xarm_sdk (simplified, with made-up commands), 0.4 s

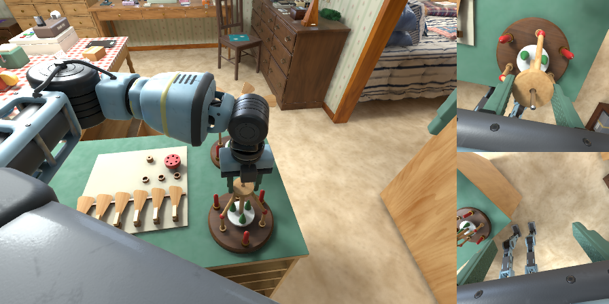R 490 -234 408, 0 0 -100, 0 -100 0, 110. L 423 112 178, 1 1 -100, 48 -88 0, 53. Base. Camera 124 30 616, 65 26 -71, 38 -93 0
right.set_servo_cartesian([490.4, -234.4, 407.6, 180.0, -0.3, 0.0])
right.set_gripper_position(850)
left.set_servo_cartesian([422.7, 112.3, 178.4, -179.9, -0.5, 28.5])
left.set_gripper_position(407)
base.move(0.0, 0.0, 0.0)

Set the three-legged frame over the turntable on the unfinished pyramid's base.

right.set_servo_cartesian([490.5, -234.4, 407.4, 180.0, -0.3, 0.0])
left.set_servo_cartesian([422.3, 113.2, 177.4, -179.9, -0.5, 28.5])
left.set_gripper_position(508)
base.move(-0.1, 0.0, 0.0)
